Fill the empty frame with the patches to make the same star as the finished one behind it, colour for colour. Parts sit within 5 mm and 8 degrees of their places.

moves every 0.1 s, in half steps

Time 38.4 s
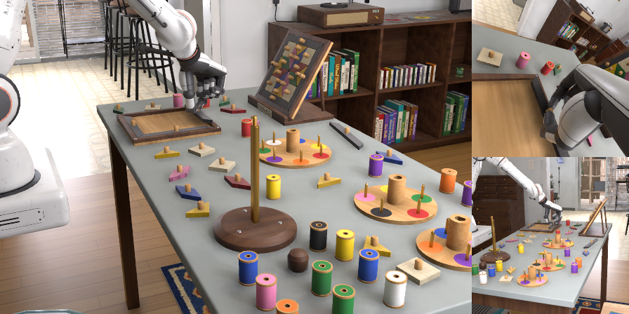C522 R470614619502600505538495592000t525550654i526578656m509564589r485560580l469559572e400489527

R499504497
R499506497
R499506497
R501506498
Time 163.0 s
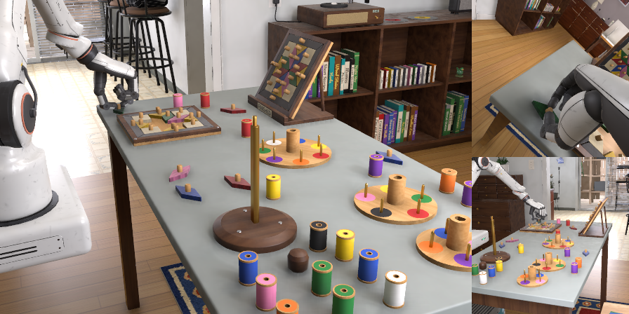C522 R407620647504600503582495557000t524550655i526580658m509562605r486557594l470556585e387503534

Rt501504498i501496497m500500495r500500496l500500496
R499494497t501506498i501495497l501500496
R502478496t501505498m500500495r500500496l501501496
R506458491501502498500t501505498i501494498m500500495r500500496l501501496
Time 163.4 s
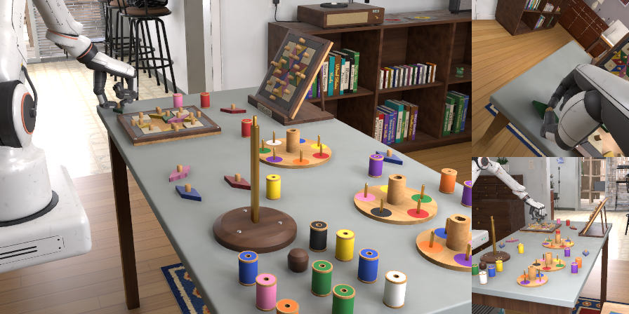C522 R407618647504600503582495557000t524551654i526580656m509562600r486557590l470556581e387502533

R521444474500508500500r500500496
R536446454500514500500m500500496r500501496l500501497
R554464436500518500500m500500496r500501496l500501497
R564484422500522500500
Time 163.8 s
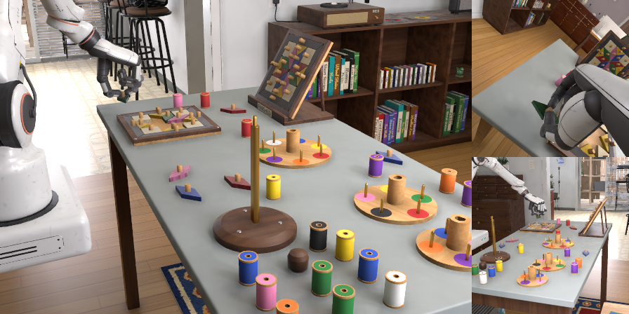C522 R415608638504600503587495549000t525551654i526579657m509562595r486557585l470557576e389496524

R568496418498524499500m500500496r499501496l500501497
R569498416498524499500
R572500415498524499500m500501497r499502498l500501498
R572500415498524499500
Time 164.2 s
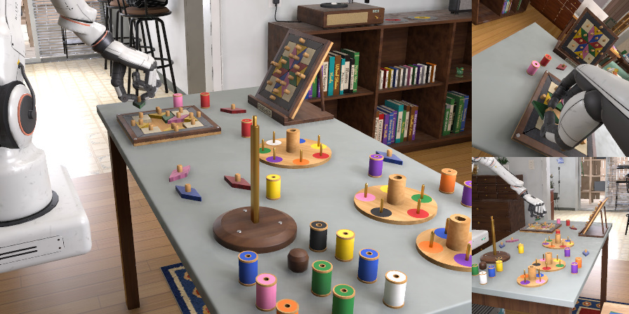C522 R429608621504600503594495534000t525551654i526579657m509562591r486558581l469559573e393490515

R572500413498526499500m500502498r500502499l500501499
R566500419498524499500
R557506430498520499500r500502499
R546514445498516499500
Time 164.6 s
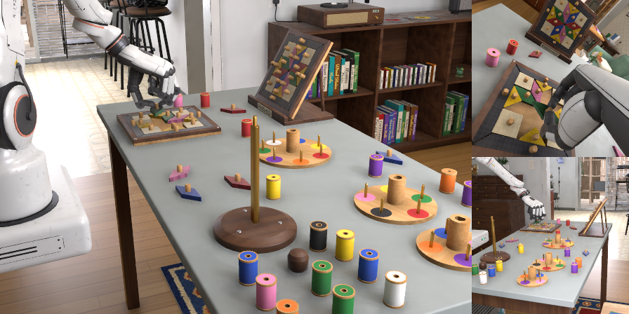C522 R444608604504600502598496517000t525551654i526579657m509564589r486560580l469560573e396487507

R530520465498510499500
R514520482499506497500
R503512493
hold
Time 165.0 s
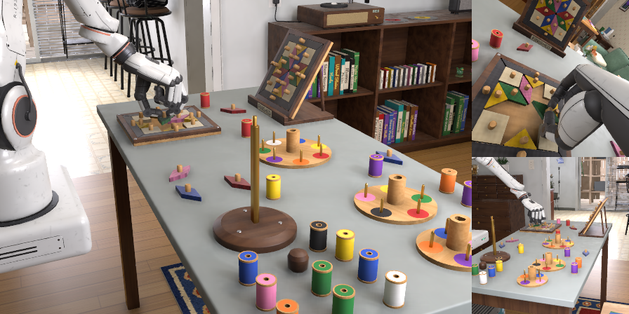C522 R448612599505600501599495512000t525551654i526579657m509564589r486561580l469560572e397487507

hold
hold
R501502498
R501504498497498501500
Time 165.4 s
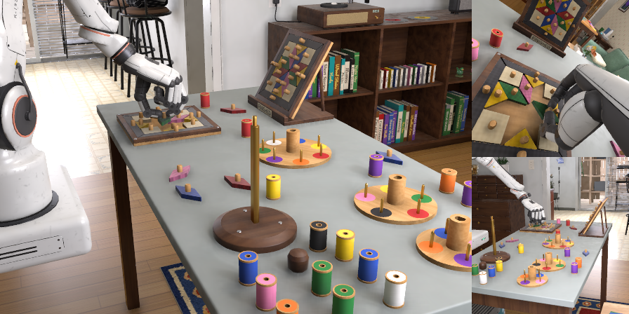C522 R448613599505600501599495512000t525551654i526579657m509564589r486561580l469560572e397487508

R501506498
R498506499
R498506499
R501506498
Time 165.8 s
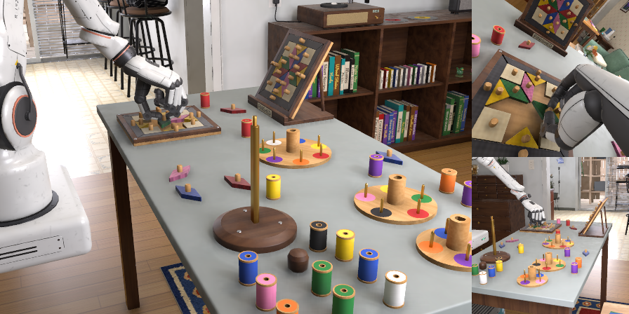C522 R448614599505600500599495513000t525551654i526579657m509564589r486561580l469560572e397488509

R501506498
R499508497
R500508496
R501506492
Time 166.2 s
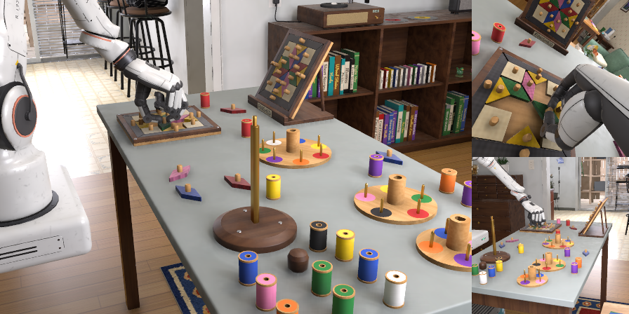C522 R448616599505600500599495513000t525551654i526579657m509564589r486561580l469560572e397488510

R500506489
R499506493
R499506497
hold
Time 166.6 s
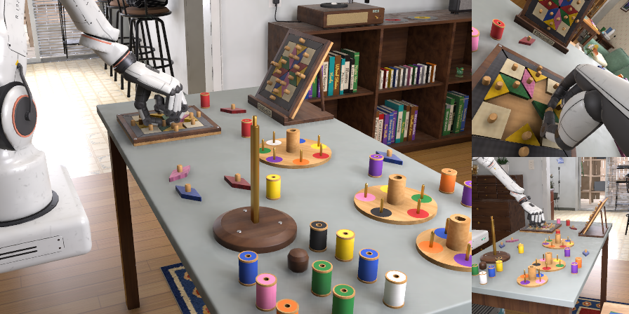C522 R448618598505600500599495513000t525551654i526579657m509564589r486561580l469560572e397488510

hold
hold
R501498498t500504499i500496498
R501496498t500501499i500499499
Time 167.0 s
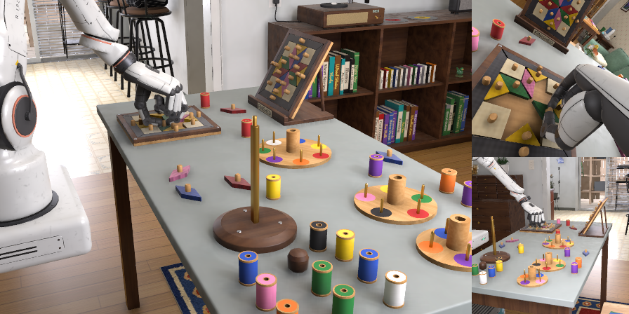C522 R448618598505600500599495513000t524551654i526579657m509564589r486561580l469560572e397489510

Rt500499500i500501500
Rt500499500i500501500
Rt500498500i500502500
R501494498t500497500i500502500
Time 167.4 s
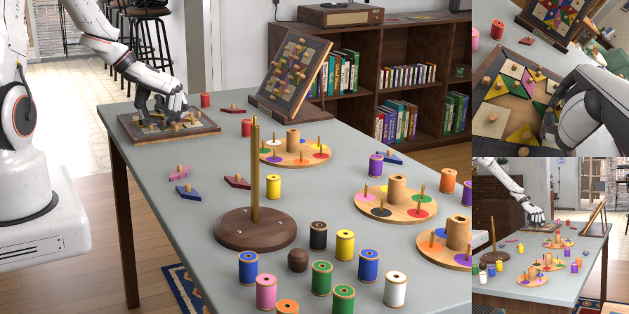C522 R448618598505600500599495513002t524549654i526581657m509564589r486561580l469560572e397488510

R501480498t500494501i499507500m500499503r500499502l500499502
R501468498t500492500i499510500m500499508r500500505l500500504
R500468494500502500500t500495500i499508500m500497511r500498505l500498505
R502474486500506500500t500498500m500498510r500495506l501497508
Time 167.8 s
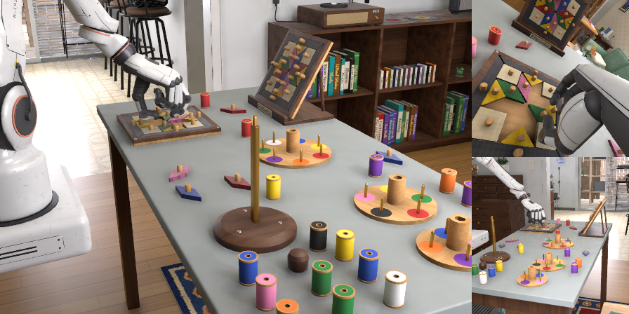C522 R448612597505600500599495512013t524542654i525591657m509561598r486560585l468558577e397487507

R506486464500512500500m499500508r500496506
R513496441500522500500r500498505l501500504
R518500419500530500500m500501503r500500503l501500502
R521498407500534500500m500500502r500500503l501500502
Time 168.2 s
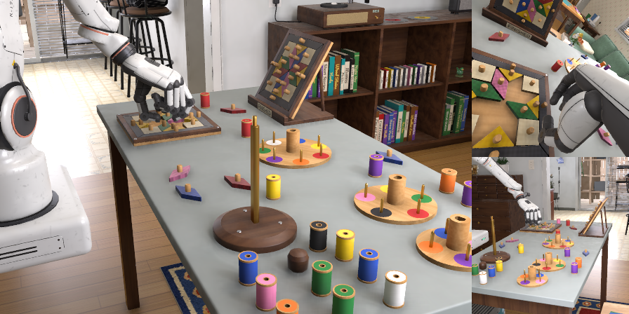C522 R451611584505600500600495494013t524542655i525591657m509562604r486556591l469556583e396485501

R521498401500534500500
R521500401498534499500r500501502l501499502
R521500401498536499500r500501502
R521500401498538499500
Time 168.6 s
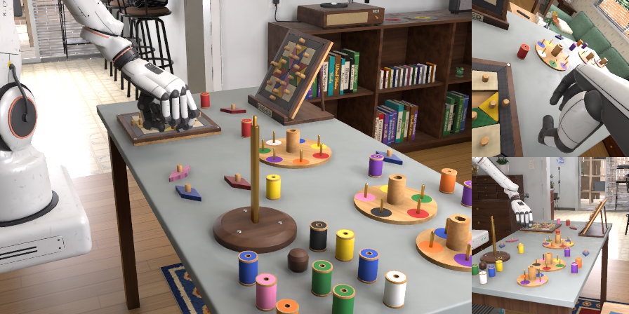C522 R456611562504600500595496469013t524542655i525591657m509562605r486557593l470555585e396483492

R521498401497536501500
R520498402497536501500
R521500401498536499500
R521500401496536498500
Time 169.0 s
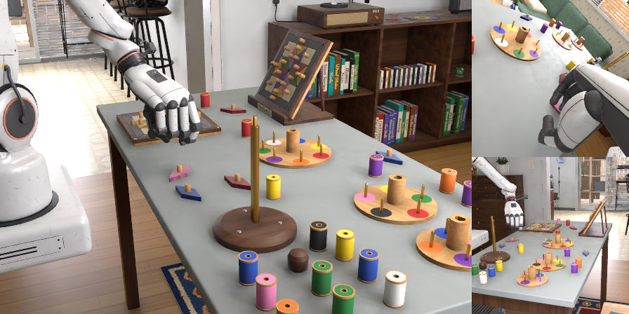C522 R460611541504600499583496445013t524542655i525591657m509562605r486557594l470555585e395482485

R521500407496534498500
R518500419498530499500
R512500438498524499500
R509502456498516499500
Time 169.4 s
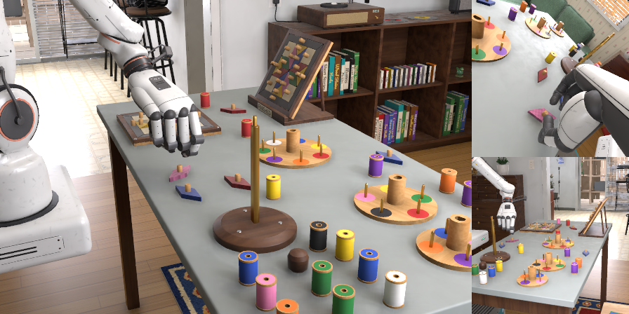C522 R464611526503600498571496429013t524542655i525591657m509562605r486557594l470555585e393481480

R505512476496508498500
R502518490
R499514497
R500504500500500500500
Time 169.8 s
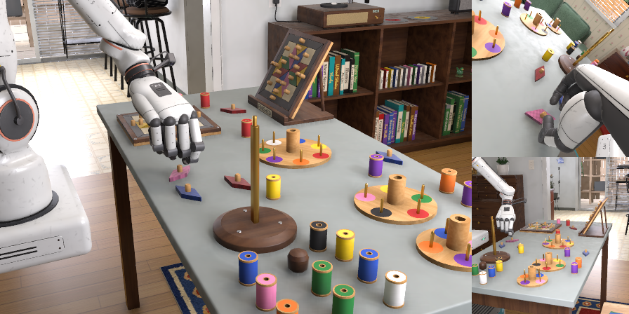C522 R464614524504600496569495428013t524542655i525591657m509562605r486557594l470555585e395481482

hold
hold
R498510499t500503500i500497500
R498520499t500505500i500494500
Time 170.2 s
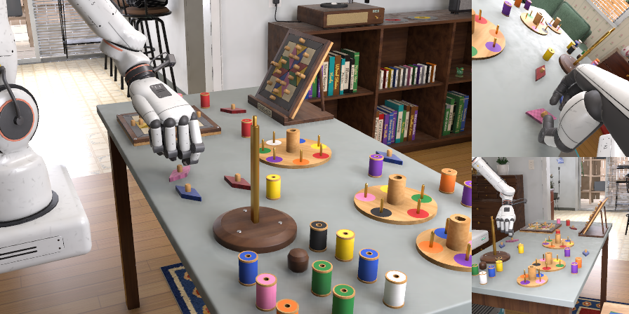C522 R464615524503600497569495428011t524543655i525590657m509562605r486557594l470555585e395481482

R498524499
R500520500t500503500i501494500
R500516500t500502500i501494500
R501510498t500502500i501494500
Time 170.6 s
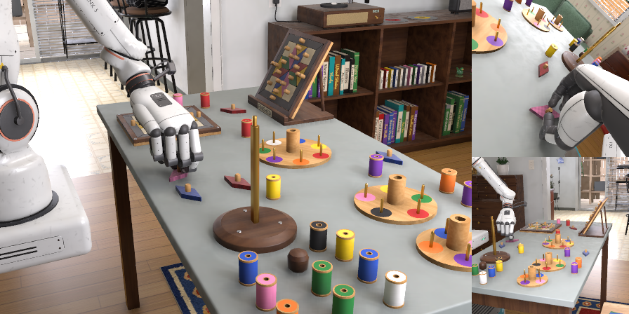C522 R464620524503600497569495428003t524548655i526583657m509562605r486557594l470555585e397482486

R501502498t500503500i500494500
Rt500503500i500494499
Rt500504500i501494499
Rt500500499i500498498
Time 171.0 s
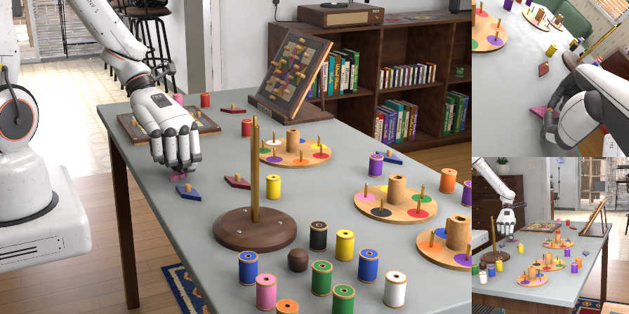C522 R464620524503600497569495428000t524550655i526579658m509561605r486557594l470555585e397482486

Rt501503498i501496498m500500498r500501498l500501498
Rt501505497i501495496m500500495r500500496l501500496
Rt501506497i501494497r500500496l501500496
Rt501507497i501494497m500500495r500500496l501501496
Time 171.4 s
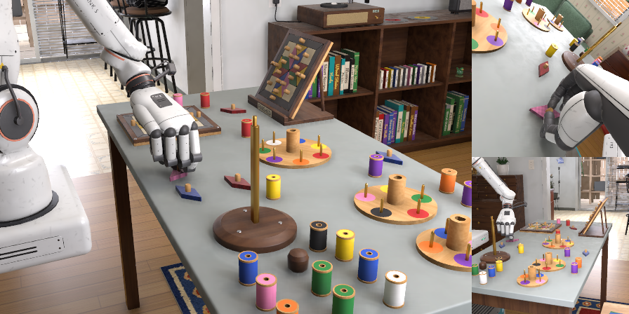C522 R464620524503600497569495428000t525550654i526578656m509562600r486557590l470556581e397482486

R500490500m500500496r500500496l501501496
R499472502500502500500m500500496r500500496
R495456513m500500496r499501496l500501497
R488446534500504500500m500500496r499501496l500500497
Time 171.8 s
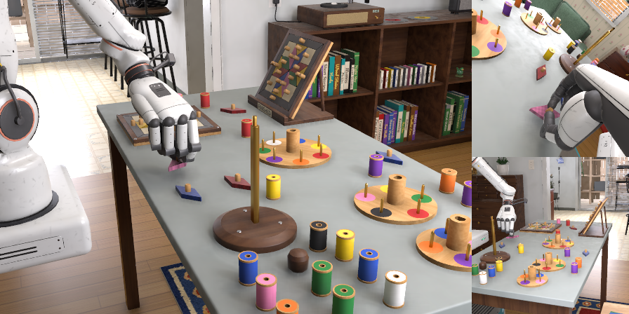C522 R464614525504600497568495427000t525550654i526578657m509562596r486557586l470557578e395481483

R482454555500508500500m500500496r499501496l500501497
R476474574500510500500m500500496r500501496l500501497
R473492588499510502500
R470500596499510502500m500501497r500502498l500501498
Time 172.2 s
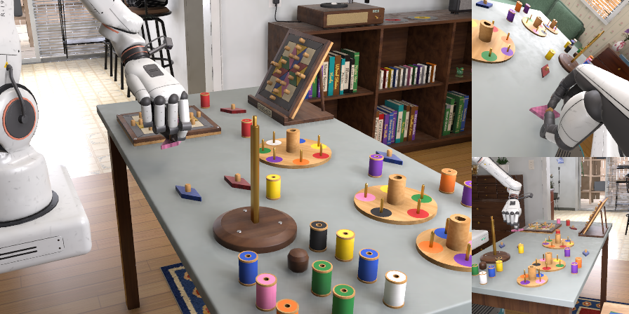C522 R458608543504600496563494422000t525550654i526578657m509562591r486558581l469558574e397483490

R467502597501510503500
R467502597502512501500m500502498r499502499l500501499
R469500597502512501500
R469502597503510503500
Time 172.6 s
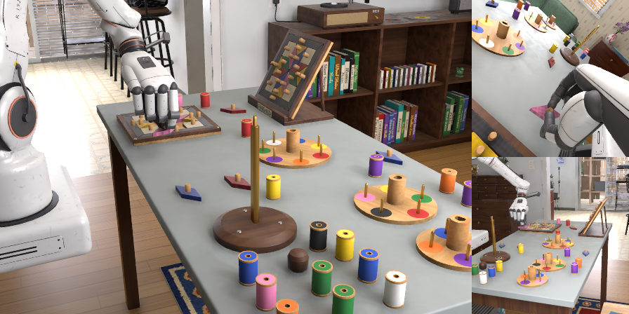C522 R451608564504600495556494417000t525550654i526578657m509564589r485560580l469559573e401488507

R470502596503510503500
R469500597502512501500
R469500597502512501500
R469502597504512502500
